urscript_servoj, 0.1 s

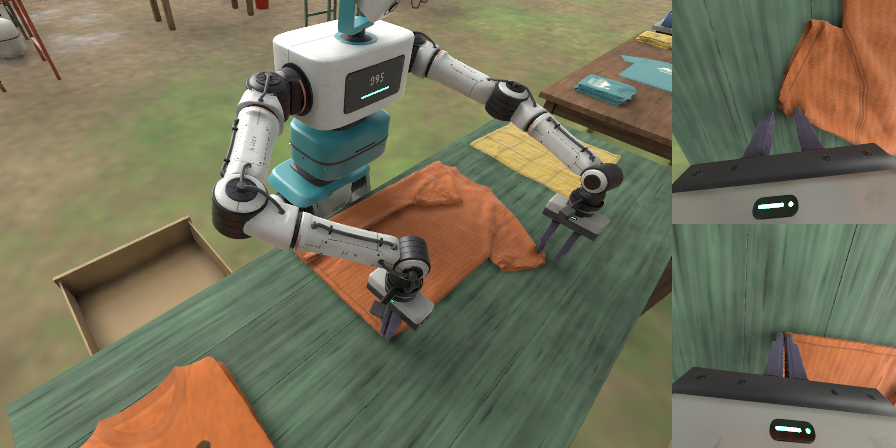R joints 82 48 -97 90 84 -77 -46, 493 -274 820, 0 0 -100, -100 2 0, 4. L joints 80 15 -90 32 87 -80 -74, 641 234 824, 1 0 -100, -100 2 -1, 36. Torso joints 362. Base. Camera 673 -648 1544, -49 51 -71, 69 73 4
servoj([1.4236, 0.8404, -1.7017, 1.5765, 1.4707, -1.3353, -0.7999]) # right
rq_move(247) # right
servoj([1.3975, 0.2597, -1.5795, 0.5510, 1.5252, -1.3906, -1.2903]) # left
rq_move(184) # left
set_torso([0.362])
set_base([0.000, 0.000, 0.0000])

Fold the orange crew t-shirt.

rq_move(244) # right
servoj([1.4067, 0.2747, -1.5772, 0.5825, 1.5230, -1.4014, -1.2738]) # left
